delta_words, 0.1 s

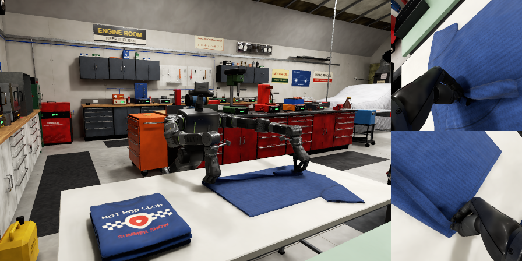R 77 448 1191, -26 82 51, 37 58 -73, 0, tips 16 38 125, 22 51 126, 5 52 125, -12 47 122, -27 49 109. L 580 445 1339, -11 97 22, -44 -25 86, 0, tips 14 -42 125, 23 -51 126, 5 -51 126, -12 -47 122, -28 -49 109. Base. Camera 1287, 0 16 99, 100 -1 0

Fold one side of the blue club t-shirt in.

R right 0 open 1t504539480i497479490m500490495r500501500l500500500 L right 1 down 2 near 1 tipaway 0t506464481i496521490m500510495r500500500l500500500 B500500500
